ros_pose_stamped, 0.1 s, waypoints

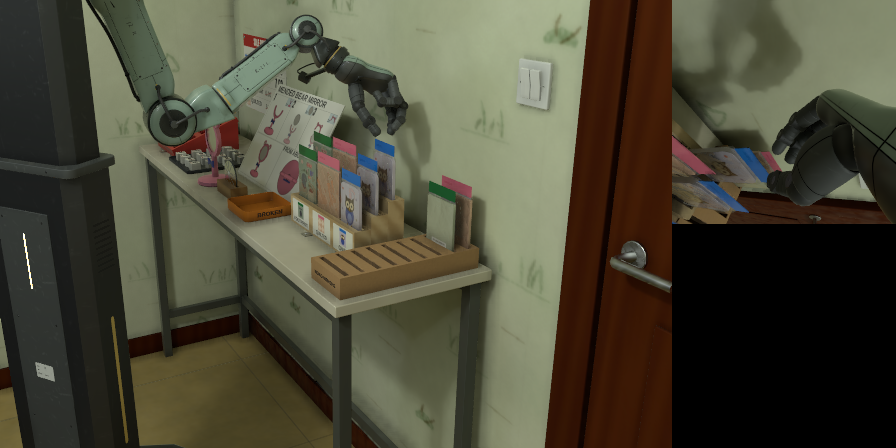R 424 -450 1120, -30 -47 -83, 80 -60 5, 22, tips 19 35 149, 31 76 150, 7 75 149, -14 47 77. Base. Camera -1076 -1073 1472, 84 42 -34, 44 -90 -1
pose: {position: {x: 0.4239, y: -0.4498, z: 1.1197}, orientation: {x: 0.860, y: 0.420, z: -0.248, w: 0.152}}
gripper: {position: 0.0217}
thumb: {thumb_x: 0.0193, thumb_y: 0.0345, thumb_z: 0.1485}
index: {index_x: 0.0306, index_y: 0.0757, index_z: 0.1498}
middle: {middle_x: 0.0070, middle_y: 0.0749, middle_z: 0.1493}
ring: {ring_x: -0.0137, ring_y: 0.0470, ring_z: 0.0772}
base: {forward: 0.0000, left: 0.0000, turn_left: 0.000}

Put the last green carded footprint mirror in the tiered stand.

pose: {position: {x: 0.3997, y: -0.4948, z: 1.1210}, orientation: {x: 0.930, y: 0.250, z: -0.267, w: -0.039}}
gripper: {position: 0.0263}
thumb: {thumb_x: 0.0193, thumb_y: 0.0335, thumb_z: 0.1485}
index: {index_x: 0.0306, index_y: 0.0786, index_z: 0.1498}
middle: {middle_x: 0.0078, middle_y: 0.0788, middle_z: 0.1494}
ring: {ring_x: -0.0137, ring_y: 0.0482, ring_z: 0.0791}
base: {forward: 0.0003, left: 0.0000, turn_left: 0.000}
